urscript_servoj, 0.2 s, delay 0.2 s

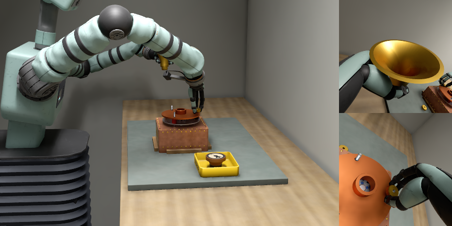R joints 133 58 -131 93 -30 35 123, 569 -123 979, 0 0 -100, 45 89 0, 20, tips 13 26 104, 20 59 105, 4 58 105. L joints 16 75 13 106 141 -56 50, 498 304 1078, 0 -95 -31, -100 0 0, 28, tips 13 -19 104, 20 -58 105, 5 -59 105. Torso joints 186. Base. Camera 350 -1661 1363, 8 97 -25, 100 -9 -1
servoj([2.3262, 1.0069, -2.2830, 1.6268, -0.5219, 0.6180, 2.1388]) # right
rq_move(193) # right
set_thumb([0.013, 0.026, 0.104]) # right
set_index([0.020, 0.059, 0.105]) # right
set_middle([0.004, 0.058, 0.105]) # right
servoj([0.2856, 1.3151, 0.2350, 1.8542, 2.4589, -0.9786, 0.8657]) # left
rq_move(168) # left
set_thumb([0.013, -0.019, 0.104]) # left
set_index([0.020, -0.058, 0.105]) # left
set_middle([0.005, -0.059, 0.105]) # left
set_torso([0.186])
set_base([0.000, 0.000, 0.0000])

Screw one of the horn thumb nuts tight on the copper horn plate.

servoj([2.0611, 0.8444, -1.9948, 1.1322, -0.7555, 1.5458, 1.0074]) # right
rq_move(172) # right
set_thumb([0.013, 0.022, 0.104]) # right
set_index([0.021, 0.062, 0.105]) # right
set_middle([0.004, 0.061, 0.106]) # right
servoj([0.2868, 1.3153, 0.2341, 1.8524, 2.4600, -0.9799, 0.8658]) # left
rq_move(214) # left
set_thumb([0.015, -0.031, 0.102]) # left
set_index([0.019, -0.052, 0.104]) # left
set_middle([0.005, -0.053, 0.103]) # left
set_base([0.000, 0.000, 0.0003])
